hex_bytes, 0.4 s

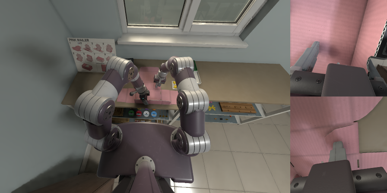R 106 730 526, -17 99 1, 98 17 -5, 0. L 13 735 392, 26 96 2, -5 3 -100, 85. Base. Camera 751, 0 87 49, 100 0 0

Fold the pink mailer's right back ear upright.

7F68057EB800800800FF5800800800800800800189800800800
